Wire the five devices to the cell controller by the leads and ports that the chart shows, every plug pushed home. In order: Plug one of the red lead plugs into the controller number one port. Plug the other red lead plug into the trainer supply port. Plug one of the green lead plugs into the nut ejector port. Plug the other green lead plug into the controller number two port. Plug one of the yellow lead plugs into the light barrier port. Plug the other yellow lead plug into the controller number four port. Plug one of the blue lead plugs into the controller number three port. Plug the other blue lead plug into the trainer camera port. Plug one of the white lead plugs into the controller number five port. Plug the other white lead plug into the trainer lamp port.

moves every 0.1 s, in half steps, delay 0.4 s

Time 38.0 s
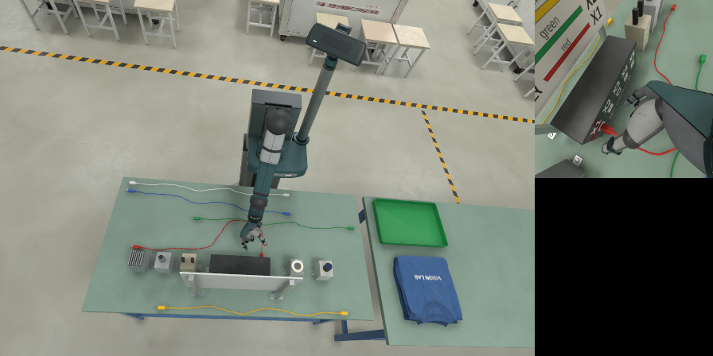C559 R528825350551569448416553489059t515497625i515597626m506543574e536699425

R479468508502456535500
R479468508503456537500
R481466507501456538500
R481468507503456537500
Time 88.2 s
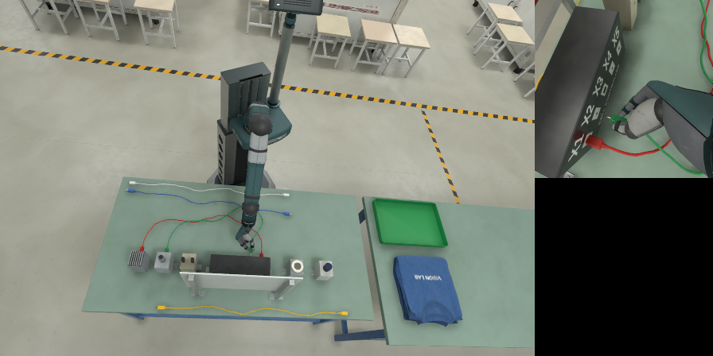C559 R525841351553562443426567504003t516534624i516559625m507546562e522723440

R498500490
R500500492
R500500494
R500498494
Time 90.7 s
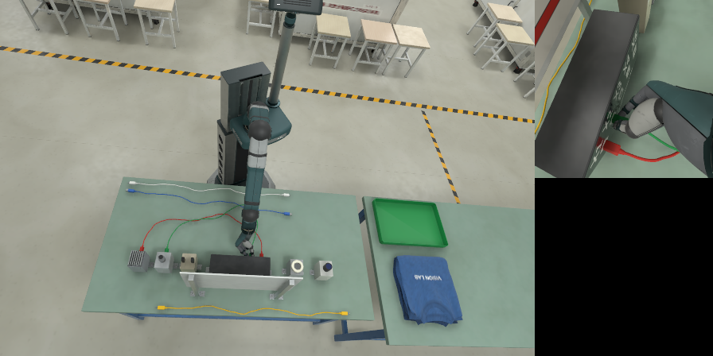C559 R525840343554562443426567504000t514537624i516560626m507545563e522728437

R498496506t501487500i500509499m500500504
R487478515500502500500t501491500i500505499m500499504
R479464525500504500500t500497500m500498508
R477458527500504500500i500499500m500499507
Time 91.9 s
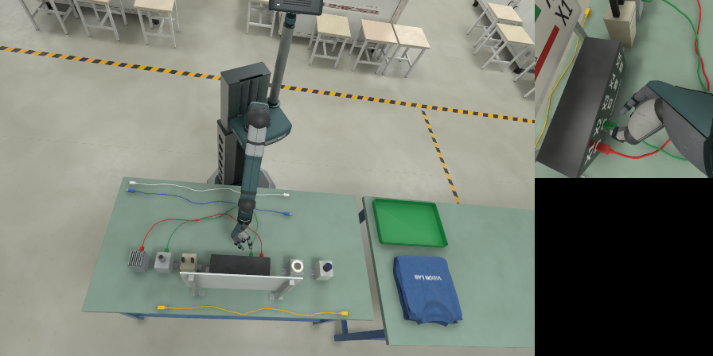C559 R519830349551562440426567505018t515524624i515570625m507543574e520718444

R563458565493458518500
R573454571493452520500
R577454574493450522500
R579452574493448522500
R581452574491448522500
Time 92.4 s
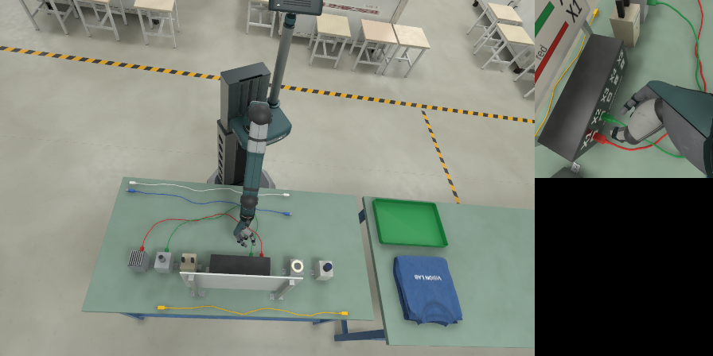C559 R523827354555563445423564496018t515524624i515570625m507543574e522714448

R581454574491448522500
R577458570491450520500
R573460562491454518500
R562466551493462514500
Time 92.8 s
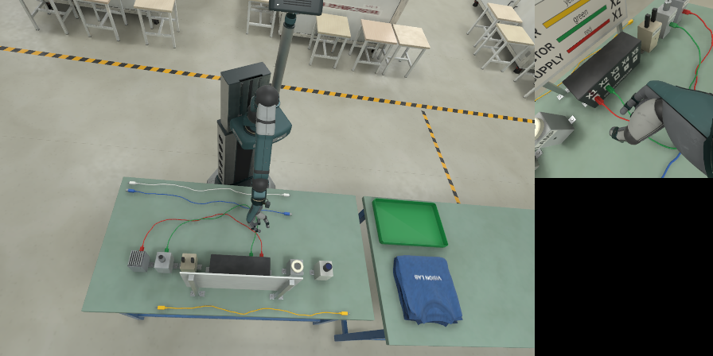C559 R539817371562570463422550463018t515524624i515570625m507543574e527702463

R548474540495470512500
R531486521498482506500
R516496507
hold
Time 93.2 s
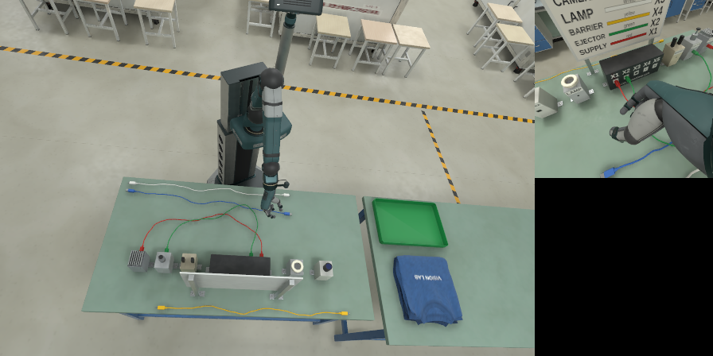C559 R554808387561577480435534432018t515524624i515570625m507543574e530695478

hold
hold
hold
R500500500 B503500500
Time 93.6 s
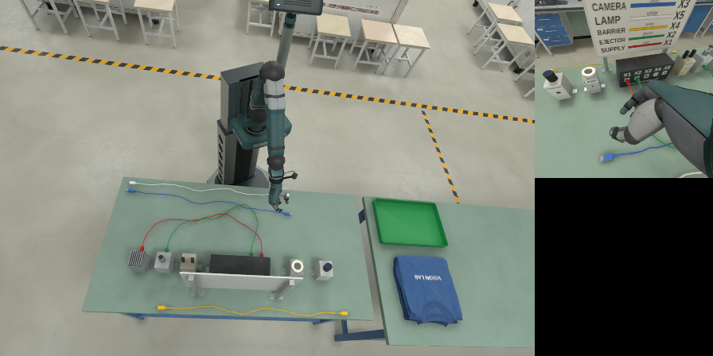C559 R560805393559580487443529423018t515524624i515570625m507543574e530693484

B513500500
B527500500
B539500500
B549500500
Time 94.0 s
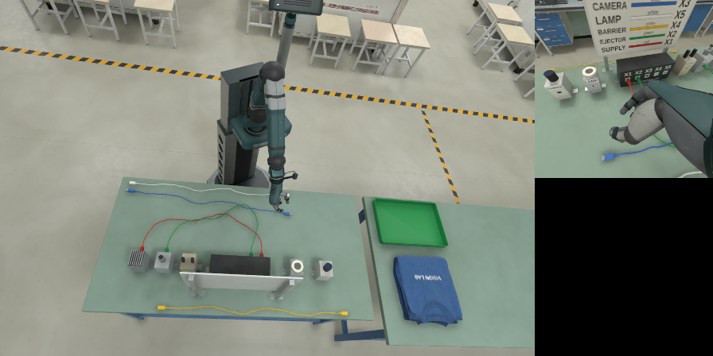C559 R560805393559580487443529423018t515524624i515570625m507543574e530693484

B556500500
B560500500
B560500500
B556500500
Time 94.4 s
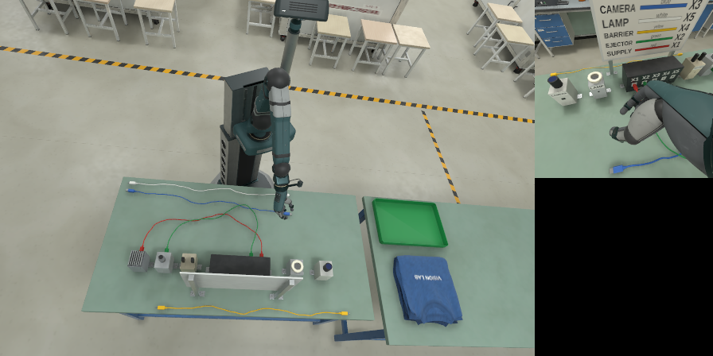C559 R567805381559580487443529423018t515524624i515570625m507543574e535693475

B548500500
B538500500
B526500500
B512500500
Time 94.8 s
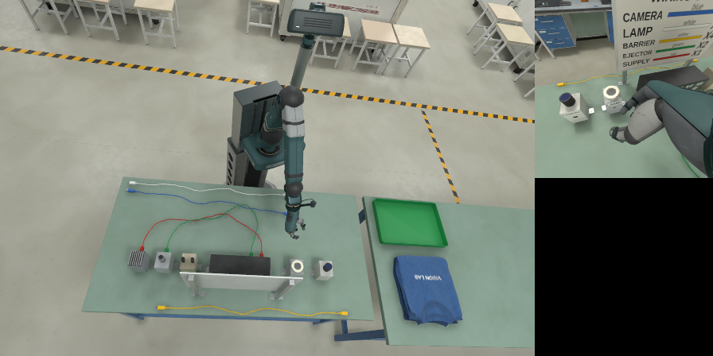C559 R580805355559580487443529423018t515524624i515570625m507543574e550693447

hold
hold
hold
hold
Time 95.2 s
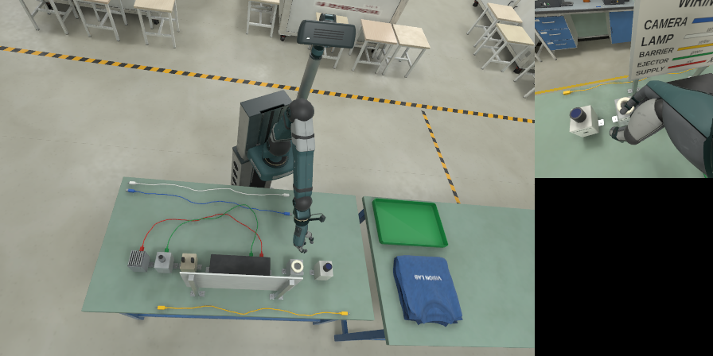C559 R586805344559580487443529423018t515524624i515570625m507543574e556693436

R519512471498492504500
R539522442496482508500
R558528415493476512500
R569526401491472514500
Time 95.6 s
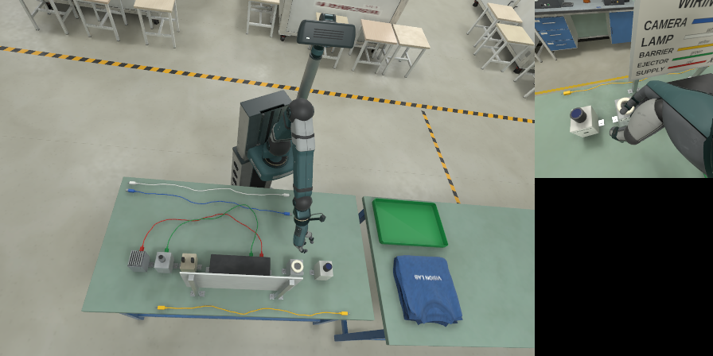C559 R586805345559580487443529423018t515524624i515570625m507543574e556693437

R571520397489470514500
R573514395489470514500
R575510393489472514500
R575512393487472513500
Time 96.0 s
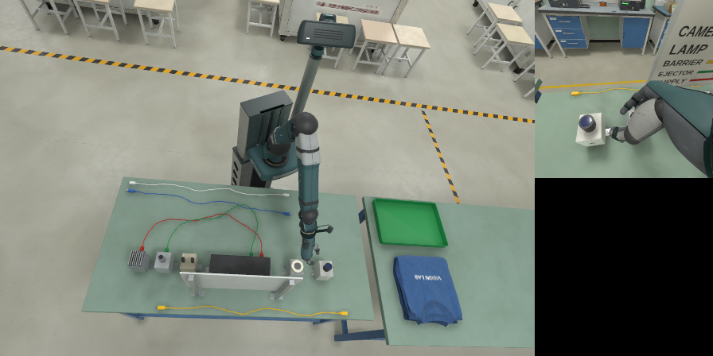C559 R595810331555583493453523415018t515524624i515570625m507543574e560698425

R571526397487474513500
R567544403489476514500
R558562415489478512500
R549572428490482510500
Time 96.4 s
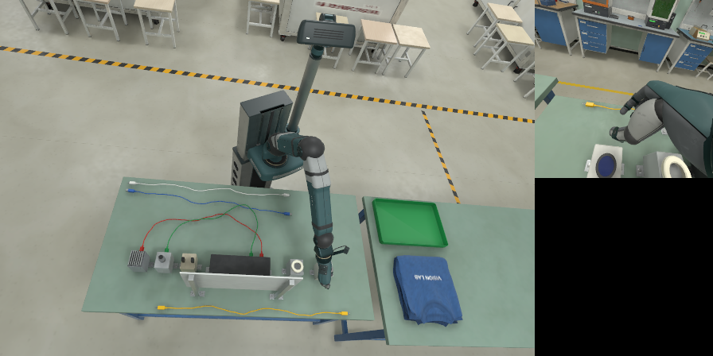C559 R613814306545589498474511404018t515524624i515570625m507543574e570714403

R538564448492488506500
R528548463494492504500
R515526479494494502500
R507512488
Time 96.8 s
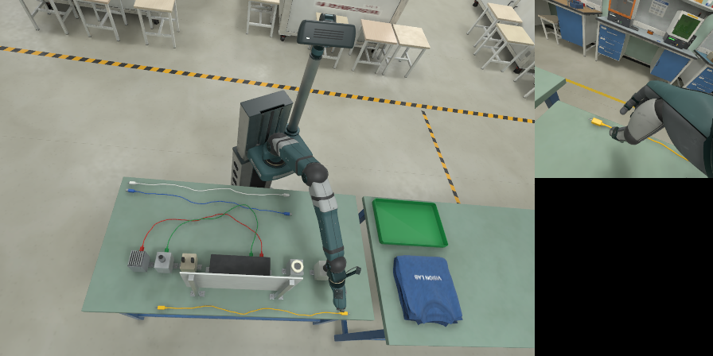C559 R625824289537593500489504401018t515524624i515570625m507543574e576731392

hold
hold
hold
R510526500500498500500
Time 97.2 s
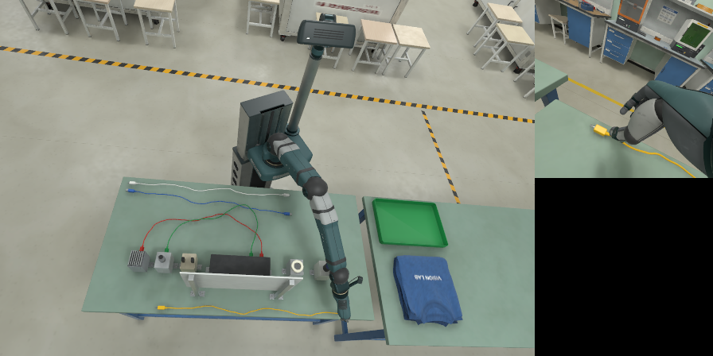C559 R630834281535594498495500400018t515524624i515570625m507543574e580747385

R520554499500496502500
R524566497500494502500
R522564499500494502500
R516552501
